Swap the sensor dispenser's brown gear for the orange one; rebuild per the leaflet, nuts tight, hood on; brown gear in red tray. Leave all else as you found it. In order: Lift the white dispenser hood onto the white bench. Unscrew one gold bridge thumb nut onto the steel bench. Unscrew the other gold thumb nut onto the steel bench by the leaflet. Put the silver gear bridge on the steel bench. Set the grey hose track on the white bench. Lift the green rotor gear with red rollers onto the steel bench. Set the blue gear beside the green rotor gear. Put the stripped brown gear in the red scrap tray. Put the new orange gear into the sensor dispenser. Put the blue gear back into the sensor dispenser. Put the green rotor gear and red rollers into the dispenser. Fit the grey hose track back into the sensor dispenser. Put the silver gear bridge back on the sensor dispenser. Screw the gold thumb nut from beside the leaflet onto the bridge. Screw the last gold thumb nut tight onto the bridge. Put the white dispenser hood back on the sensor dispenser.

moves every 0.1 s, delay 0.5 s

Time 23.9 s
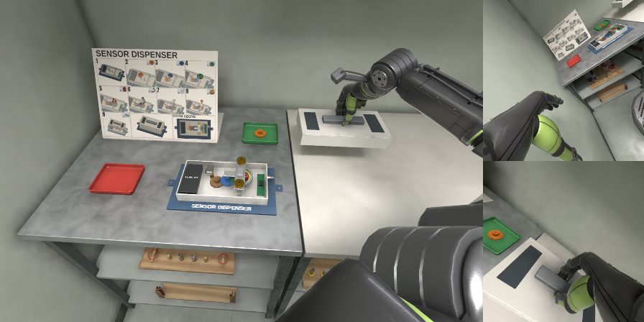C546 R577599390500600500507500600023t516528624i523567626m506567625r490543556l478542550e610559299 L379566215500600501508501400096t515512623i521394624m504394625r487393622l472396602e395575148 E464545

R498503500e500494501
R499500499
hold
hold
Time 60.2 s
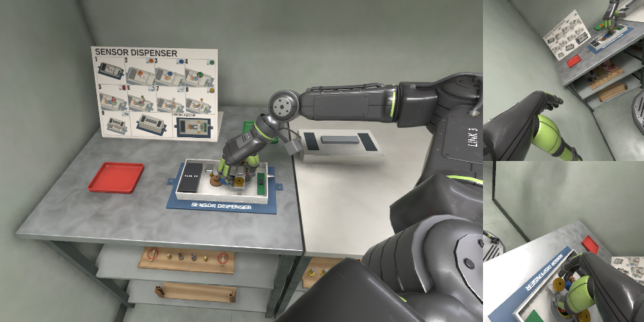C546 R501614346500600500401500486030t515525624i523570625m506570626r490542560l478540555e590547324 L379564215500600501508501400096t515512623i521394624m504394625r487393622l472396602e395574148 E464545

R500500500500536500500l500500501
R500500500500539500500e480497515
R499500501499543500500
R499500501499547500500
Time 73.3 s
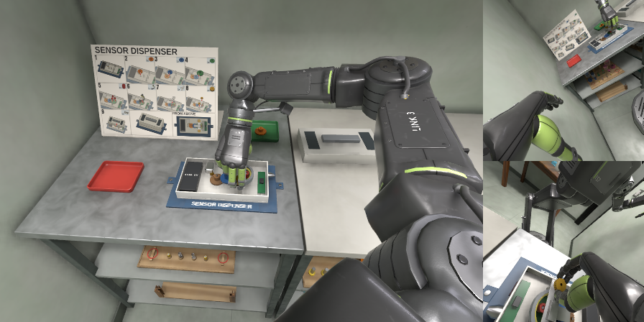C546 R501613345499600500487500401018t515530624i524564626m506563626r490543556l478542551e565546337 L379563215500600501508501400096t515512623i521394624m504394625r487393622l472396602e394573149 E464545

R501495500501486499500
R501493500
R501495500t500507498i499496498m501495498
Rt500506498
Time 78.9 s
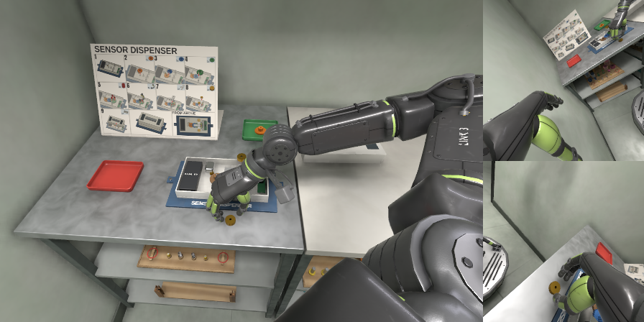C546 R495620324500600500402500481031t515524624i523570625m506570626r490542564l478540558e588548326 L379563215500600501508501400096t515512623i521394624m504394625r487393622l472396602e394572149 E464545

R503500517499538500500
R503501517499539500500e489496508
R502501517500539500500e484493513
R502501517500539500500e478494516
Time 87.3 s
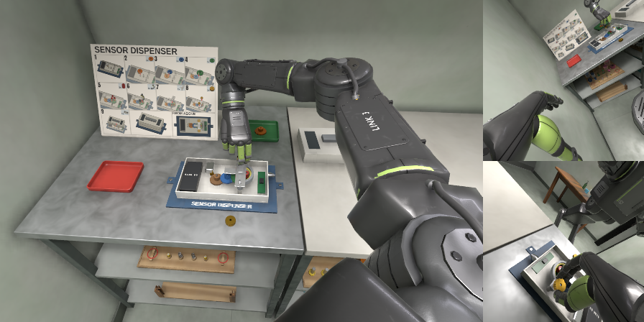C546 R502613366498600500526500403018t516530624i524564625m506563626r490543556l478542551e543548341 L379563215500600501508500400096t515512623i521394624m504394625r487393622l472396602e394573148 E464545

R502499499501503499500t499507498i499496499m500496498
R501499499501509499500t500502500i500499500m500499500
R501499499500526500500t500499500i500502500m500502500
R501499500500543500500t500497500i500504500m500503500
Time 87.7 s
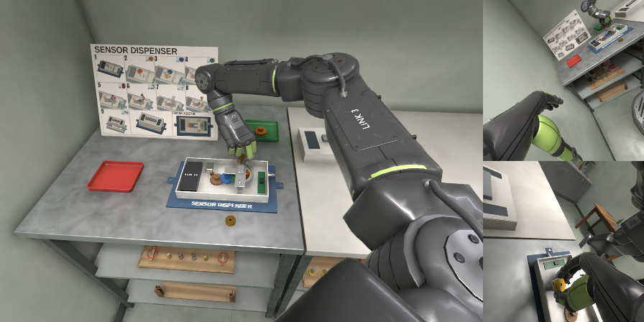C546 R502613366499600500564500423019t515530624i524564625m506563625r490543556l478542551e539546340 L379563215500600501508500400096t515512623i521394624m504394625r487393622l472396602e394573148 E464545

R502499500499551500500t500496500i500504500m500504500e524504499
R503499500499553500500
R503499500499553500500i500501500
R502499500500553501500m500502500r500498504l500499503e548498492 Le500500499
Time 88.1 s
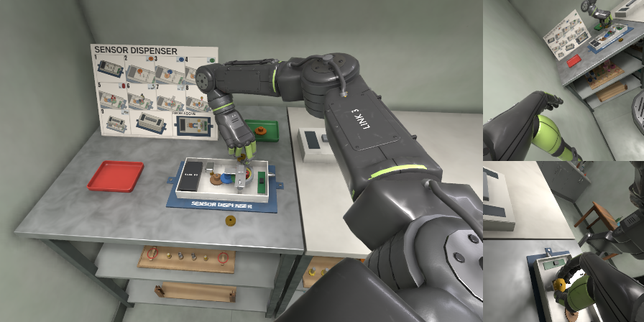C546 R502613366500600500560500420020t515529624i524564625m506564625r490543556l478542551e539546340 L379563215500600501508501400096t515512623i521394624m504394625r487393622l472396602e394573148 E464545

R502499500500553501500m500501500
R502498499500553501500r500499504l501499503
R502498499500553501500l501499503e549496481
R502499499500552501500r500500502l501498503
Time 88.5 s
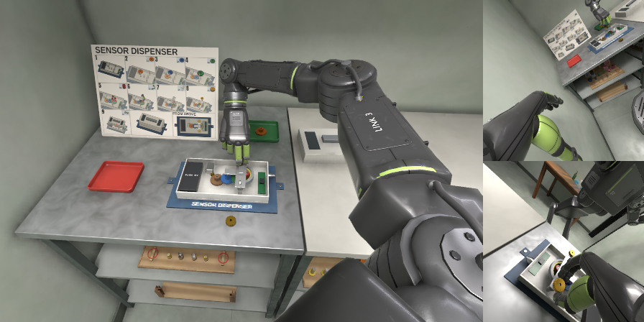C546 R502614366501600500493500400028t515525624i524569625m506567625r490543556l478542551e549549340 L379564215500600501508501400096t515512623i521394624m504394625r487393622l472396602e395573148 E464545

R501499499500547501500r500500502l501498503e535494481
R501499499500542501500
R501499499500538501500r500500502l500500502
R500499498500534501500e515494489
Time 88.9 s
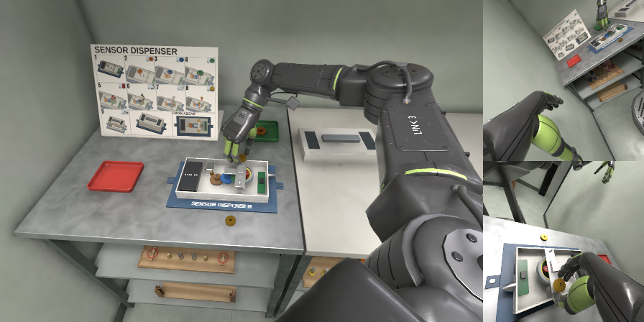C546 R502613366501600500423501436029t515525624i524569625m506569625r490541560l478540554e569548336 L379563215500600501508501400096t515512623i521394624m504394625r487393622l472396602e394573148 E464545

R500499498500532501500r499500502
R499499498499532501500l500501501e507505496
R500500499499533500500r500500502
R501501500499534500500r500499501
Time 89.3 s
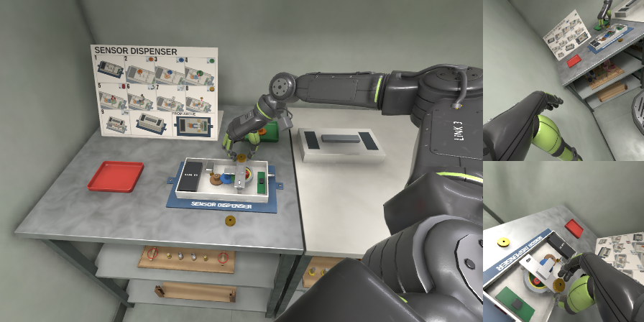C546 R502613367501600500400501495029t515525624i524569625m506569625r490541562l479538557e584546328 L379563215500600501508501400096t515512623i521394624m504394625r487393622l472396602e394573148 E464545

R499499501500534500500r500499501
R499499500500539500500
R500500500500544500500
R500500501499548500500
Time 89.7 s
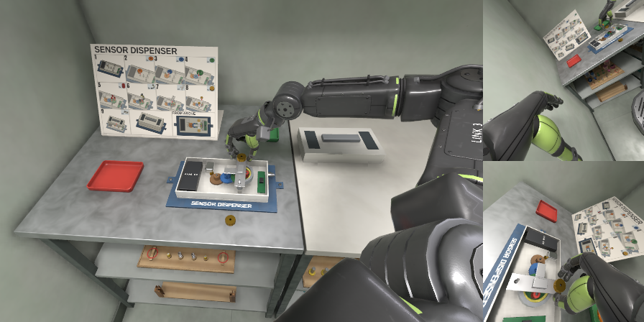C546 R502613366500600500413500550029t515525624i524569625m506569625r490541564l479539559e589545325 L379563215500600501508501400096t515512623i521394624m504394625r487393622l472396602e394573148 E464545

R499500501499551500500e457495522
R499501500499552500500
R498500499499553500500t506500500e451498518
R496500499499554500500t511499501
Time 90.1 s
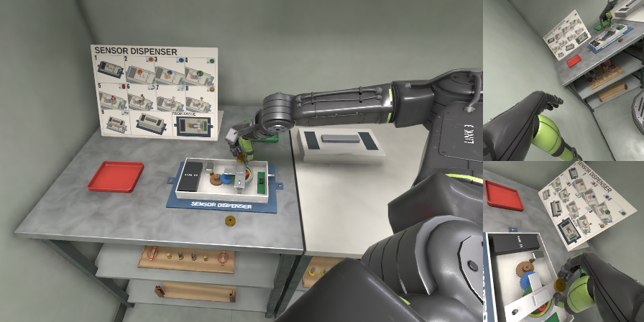C546 R502613366500600499452501587029t515525624i524569625m506569625r490540566l479539559e586546327 L379563215500600501508501400096t515512623i521394624m504394625r487393622l472396602e394573148 E464545

R494500500500554500500t516497502e451504512
R493500501499554500500t520494503e457503508
R498502500498554499500t503499500e462494504
R501500499499546500500t497500500e469485501
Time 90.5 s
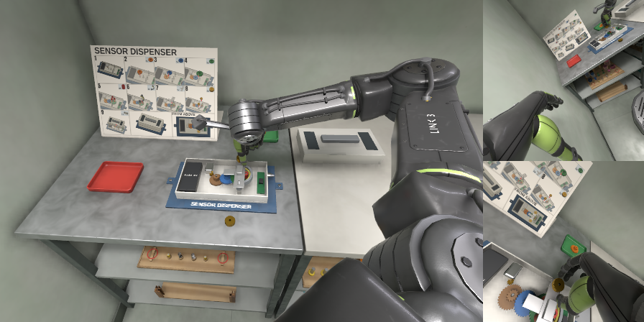C546 R503614366500600500514500599029t508525624i524569625m506569625r490540566l479539559e570545335 L379563215500600501508501400096t515512623i521394624m504394625r487393622l472396602e394573148 E464545

R502496500500535500500e476485500
R502498500500521500500e487490499
R501499500500508500500t499500500
hold
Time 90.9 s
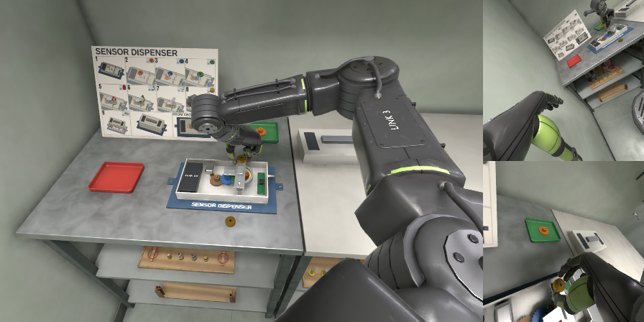C546 R502614366499600500586500550029t518524625i524569625m506569625r490540566l479539559e552546340 L379564215500600501508501400096t515512623i521394624m504394625r487393622l472396602e395573148 E464545

hold
Rt500501500i500499500m500499500
Rt500505500i500495500m500495500
hold
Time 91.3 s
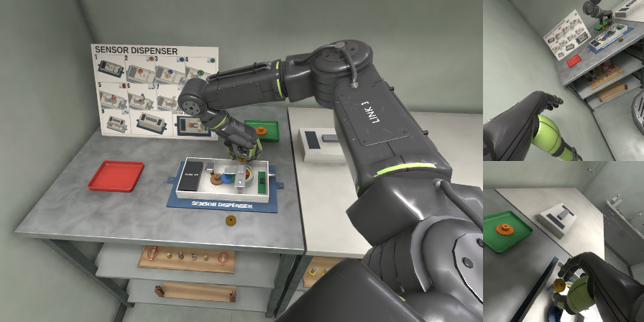C546 R502613366500600500600500499029t516524624i524569625m506569625r490540566l479539559e542540340 L379563215500600501508501400096t515512623i521394624m504394625r487393622l472396602e395573148 E464545

Rt500505500i500495500m500495500
Rt499500500i500499500m500495500
Rt500503499i499498499m500499499
Rt500508498i499496499m500498499r500500498l500500499
Rt501511497i499495499m500497498r500500497l501500497
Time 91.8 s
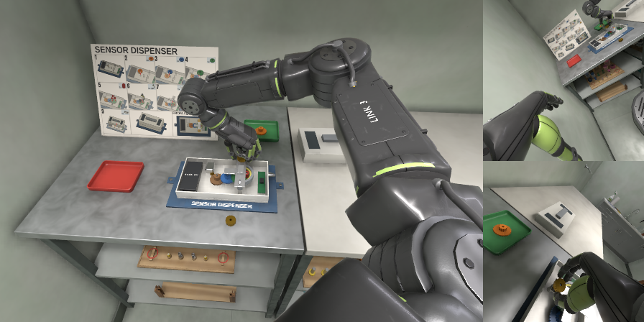C546 R502613366500600500600500498024t515527624i524566625m506566625r490540566l479539559e541540340 L379563215500600501508501400096t515512623i521394624m504394625r487393622l472396602e395573148 E464545

Rt501508498i500496499r500500497
R502499500500486500500t501508498i500495499r500500497l501501497
R502499500500465500500r500500497
R502499500501451500500i499495499r500500497l500500498e525488497
R501499500501447500500t500509498r500501497l500500498
R501499500500447500500t500510498m500496499l500500498
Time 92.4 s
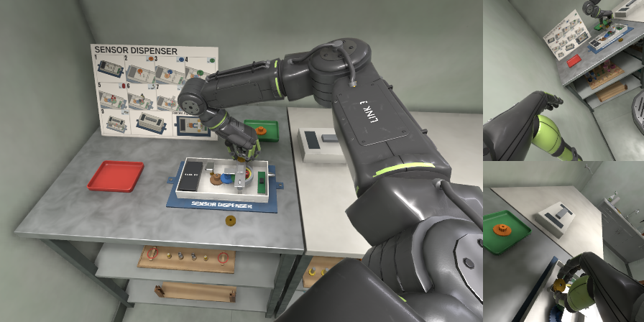C546 R502613366500600500600500498020t515529624i524564626m506564625r490540564l479539558e541540340 L379563215500600501508501400096t515512623i521394624m504394625r487393622l472396602e395573148 E464545

R501499500500446500500t500511497i499494498r500501497l500501498
R501499500501446500500m500495498l500501498
R501498500501447500500r500501498
R501498499500447500500l500501499e553517481
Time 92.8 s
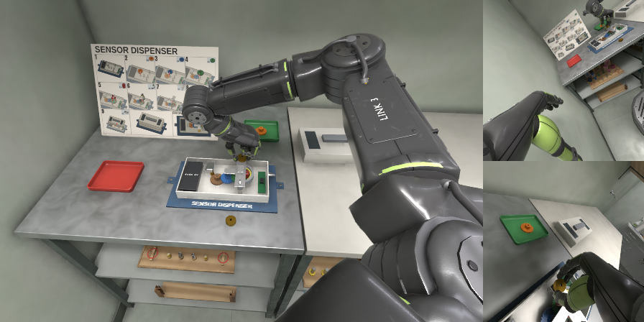C546 R503613366500600500591500542019t516529624i524564626m506563625r490540560l479540555e548537340 L379563215500600501508500400096t515512623i521394624m504394625r487393622l472396602e395572148 E464545

R501498500500447501500
R501498500501451501500
R501498500501457501500
R500498500501461500500
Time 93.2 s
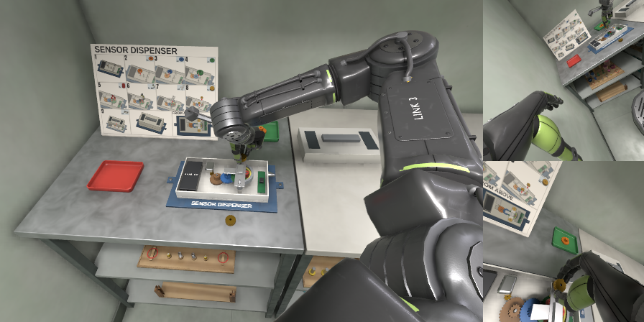C546 R502613366500600500533500595019t516530624i524564625m506563625r490541557l478541552e565537336 L379563215500600501508501400096t515512623i521394624m504394625r487393622l472396602e394572148 E464545

R500498500501465500500
R501497500500467501500
R501497501500469501500
R500498501500469500500
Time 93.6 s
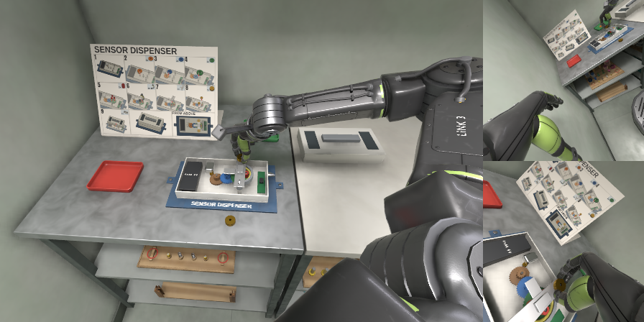C546 R502613366501600499457501590019t516530624i524564625m507563625r490542556l478542551e584543328 L379563215500600501508501400096t515512623i521394624m504394625r487393622l472396602e394572148 E464545

R500498500501468499500
R500498500501467500500
R500498500500464500500t498510497r500501499
R500498500500457499500e472501517
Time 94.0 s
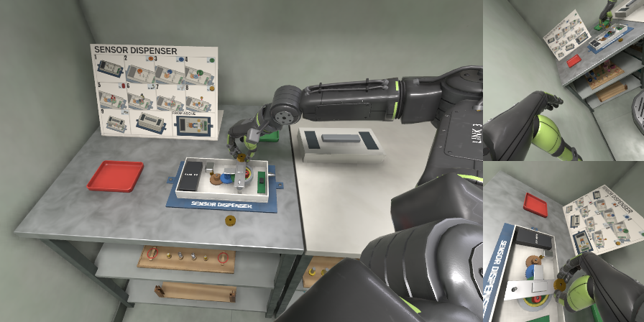C546 R502613366501600500416501554019t516530624i524564625m507564625r490542556l478542551e589544324 L379563215500600501508501400096t515512623i521394624m504394625r487393622l472396602e394572148 E464545

R500498500500451499500
R500499500500448500500
R500499499500447500500e451503520
R501499499501446499500
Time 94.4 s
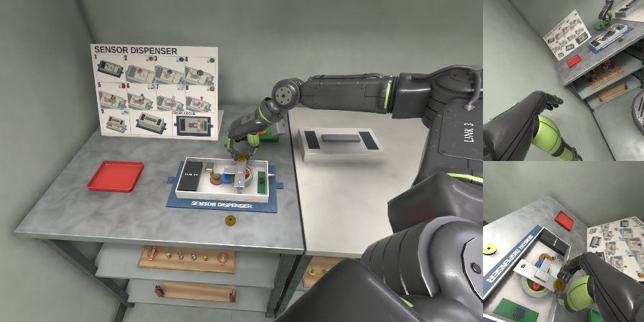C546 R502613366501600500400501509019t517530624i524564625m507564625r490542556l478542551e586545327 L379563215500600501508501400096t515512623i521394624m504394625r487393622l472396602e394572148 E464545

R501499499501446499500
R501499499501446498500e450500509
R501499499501445498500
R501499499501445498500e462496502
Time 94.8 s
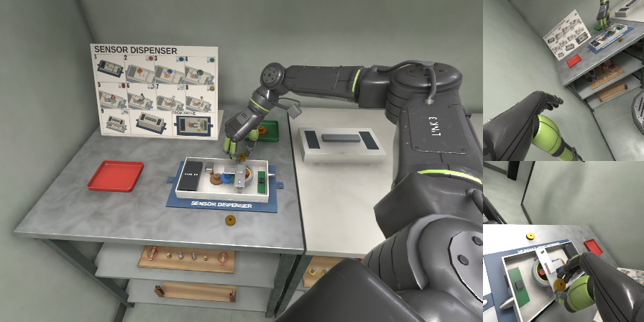C546 R502613366500600500418500443019t516530624i524564625m507564625r490543556l478542551e572547334 L379563215500600501508501400096t515512623i521394624m504394625r487393622l472396602e394572148 E464545

R502500499501449498500
R502499500501459498500
R502499500501471498500e490494499
R502499500501485499500
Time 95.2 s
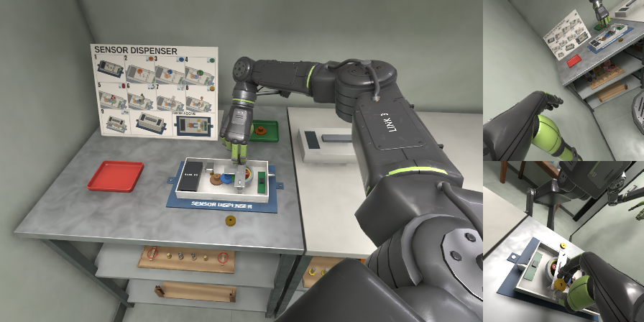C546 R502613366499600500474500403019t515530624i524564625m507564625r490543556l478542551e552548340 L379563215500600501508500400096t515512623i521394624m504394625r487393622l472396602e394573148 E464545

hold
hold
hold
Rt500510498
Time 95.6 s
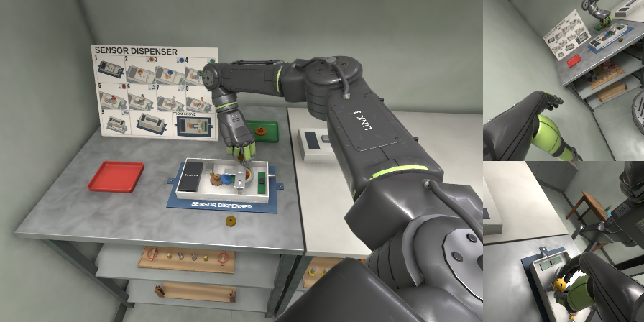C546 R502613366499600500554500416019t515530624i524564625m507563625r490543556l478542551e540547341 L379564215500600501508500400096t515512623i521394624m504394625r487393622l472396602e395573148 E464545

R502499500500503500500t500505499i499497499m500498499
R502499500500509500500t500500499i500501500m500501500
R501499500500526500500t500498500i500503500m500502500
R501499500499543501500t501497500i500504500m500504500e515505500
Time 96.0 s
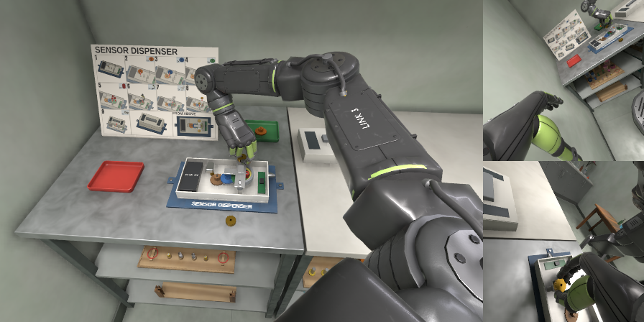C546 R502613366500600500564500424019t515530624i524564625m507563625r490543556l478542551e539545341 L379563215500600501508501400096t515512623i521394624m504394625r487393622l472396602e395573148 E464545

R502499500499551501500
R502499500499553501500i500502500r500499502l500499501
R501499499500553501500t500499500m500501500r500498504l501498503e541501496
R501499500500553501500t500499500i500501500r500499503l501498503
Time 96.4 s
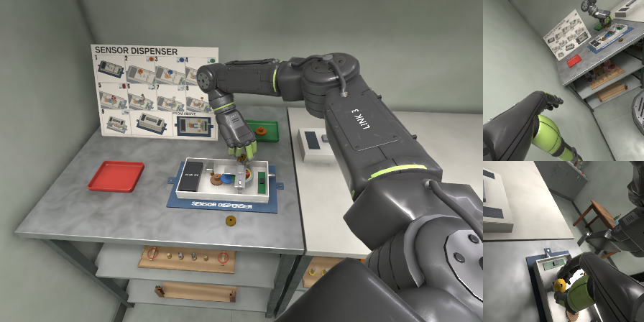C546 R503613367500600500559500420021t514529624i524564625m507564625r490543556l478542551e539546341 L379563215500600501508501400096t515512623i521394624m504394625r487393622l472396602e395573148 E464545

R501498499499553501500r500499506l501499505e549495488
R501498499499553502500
R501498499500553502500r500500502l500499503
R501498499500552501500m500501500r500500502l500500502
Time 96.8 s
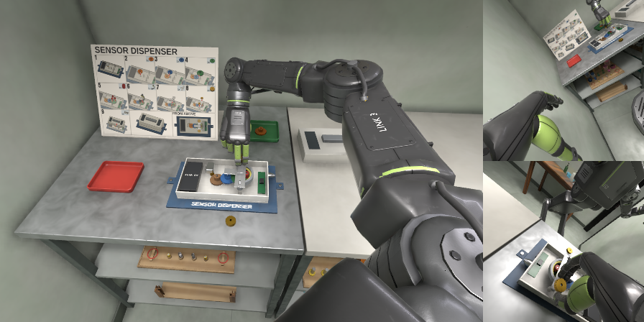C546 R503613366501600500493500400027t515526624i524568625m507568625r490542556l478541551e549548340 L379563215500600501508501400096t515512623i521394624m504394625r487393622l472396602e395573148 E464545

R500498499500547501500l500500502
R500498499500542501500r500500502e527493483
R500498499500538501500r500500502
R500499499500535501500
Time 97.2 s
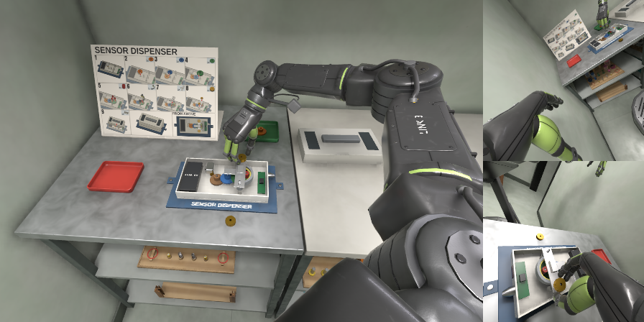C546 R502613367501600500424501435028t515525624i524569625m507568625r490541563l479539557e569547336 L379563215500600501508501400096t515512623i521394624m504394625r487393622l472396602e394573148 E464545

R499500498500533501500
R499499498499532501500e507507496
R500499499499533501500
R501500500500534500500
